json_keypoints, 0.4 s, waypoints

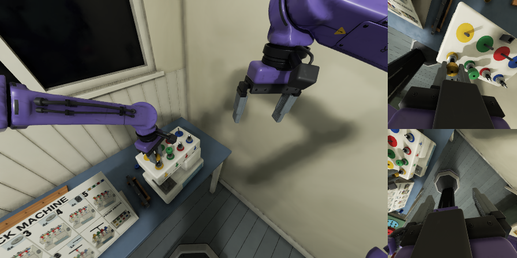R 389 -169 1267, 0 0 -100, 0 -100 0, 94. L 443 142 1026, 0 0 -100, 89 -45 0, 28. Base. Camera 133 -2 1466, 73 -2 -68, -3 -100 0
{"right": {"points": [388.9, -169.4, 1387.3, 389.0, -112.3, 1267.3, 389.1, -226.3, 1267.2]}, "left": {"points": [442.2, 142.2, 1145.7, 463.8, 131.2, 1025.8, 421.3, 152.9, 1025.7]}, "base": [0.0, 0.0, 0.000]}

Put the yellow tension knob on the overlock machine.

{"left": {"points": [442.3, 141.2, 1140.6, 451.5, 136.5, 1020.6, 433.7, 145.6, 1020.5]}}
